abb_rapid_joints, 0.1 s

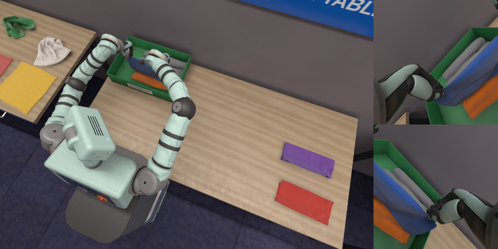R joints 129 38 -105 73 110 -69 84, 666 -26 193, -1 0 -100, 100 1 -1, 0, tips 13 33 105, 21 38 104, 3 39 106. L joints 81 40 -24 85 83 -123 79, 664 178 193, -1 0 -100, -100 -1 1, 0, tips 13 -29 105, 17 -39 104, 5 -39 106. Torso joints 154. Base. Camera 92 -384 1122, 32 13 -94, 38 -93 0
T_ROB_R: MoveAbsJ [128.8,37.5,-104.8,72.9,109.6,-69.0,84.0], vmax, fine, tool0;
T_ROB_R: g_MoveTo 0.0;
T_ROB_R: Set_thumb [13.0,33.0,104.9];
T_ROB_R: Set_index [21.5,38.5,104.3];
T_ROB_R: Set_middle [3.3,39.3,105.7];
T_ROB_L: MoveAbsJ [80.5,39.9,-24.5,85.0,83.5,-122.6,79.0], vmax, fine, tool0;
T_ROB_L: g_MoveTo 0.0;
T_ROB_L: Set_thumb [12.8,-29.4,104.9];
T_ROB_L: Set_index [17.3,-39.1,104.4];
T_ROB_L: Set_middle [4.8,-38.5,105.7];
Set_torso [154.2];
Set_base [0.0,0.0,0.0];

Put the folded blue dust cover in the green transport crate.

T_ROB_R: MoveAbsJ [128.7,38.3,-105.2,76.0,109.8,-69.3,85.9], vmax, fine, tool0;
T_ROB_R: Set_thumb [14.2,51.7,97.0];
T_ROB_R: Set_index [16.8,30.2,100.5];
T_ROB_R: Set_middle [4.5,32.9,102.6];
T_ROB_L: MoveAbsJ [79.0,40.8,-25.1,87.7,86.5,-125.2,82.1], vmax, fine, tool0;
T_ROB_L: Set_thumb [14.8,-48.6,97.7];
T_ROB_L: Set_index [16.2,-28.6,99.6];
T_ROB_L: Set_middle [4.3,-32.2,102.2];
Set_base [0.1,0.2,0.0];
